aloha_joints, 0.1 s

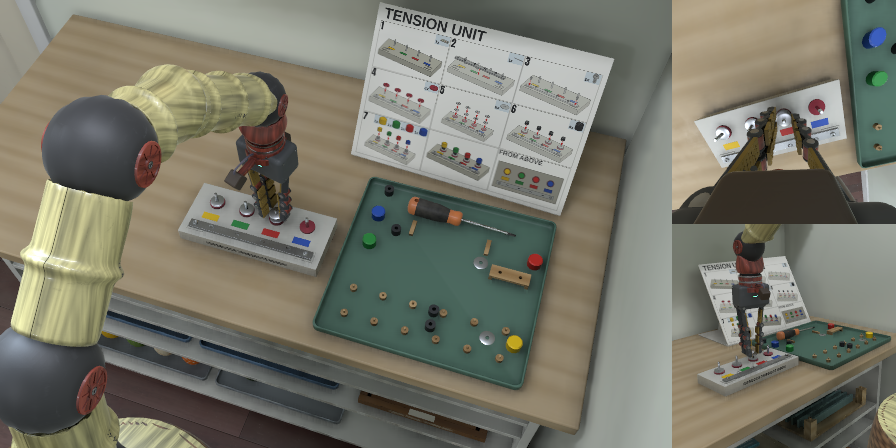R joints -17 14 31 88 0 47 13, 581 175 66, 0 1 -100, 7 -100 -1, 24. Torso joints 141. Camera 35 -401 1153, 44 35 -83, 60 -80 -3
[-0.305, 0.243, 0.541, 1.538, 0.008, 0.812, 0.232, 0.18, 0.141]

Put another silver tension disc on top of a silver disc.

[-0.305, 0.250, 0.545, 1.536, 0.008, 0.803, 0.233, 0.17, 0.141]
